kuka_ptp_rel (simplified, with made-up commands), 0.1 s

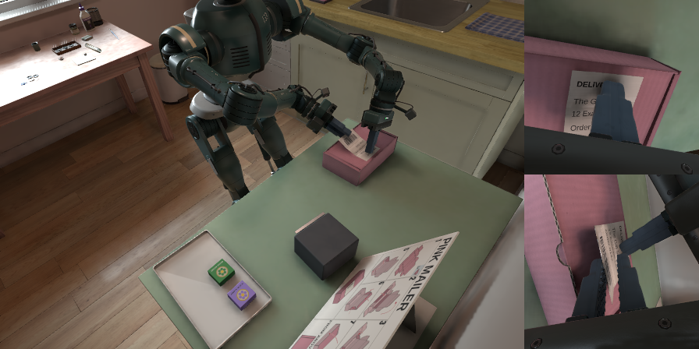R joints 89 9 -118 114 12 -81 29, 471 54 97, 86 25 -44, 45 2 89, 13. L joints 66 24 -63 78 75 -81 48, 559 61 80, 11 -37 -92, 1 -93 37, 0. Torso joints 358. Base. Camera 915 -695 783, -53 46 -71, 70 71 -7

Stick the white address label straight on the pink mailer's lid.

R: PTP_REL {A1 0.36, A2 -0.45, A3 -0.40, A4 0.89, A5 0.23, A6 -0.98, A7 0.77}
L: GRIP(1.1)
